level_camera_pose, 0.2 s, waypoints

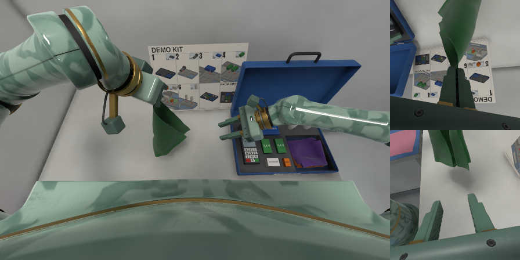R 98 478 239, -81 58 -1, -2 -1 100, 39. L -100 308 248, 17 91 39, -91 -1 41, 1. Base. Head 0 63. Camera 670, 0 89 45, 100 0 0
R524620310419558499498499600039 L475577312517591539409499541001 B500500500 E500500

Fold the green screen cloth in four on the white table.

R524619310 L475577313522591535416499554000 B500500501 E498498
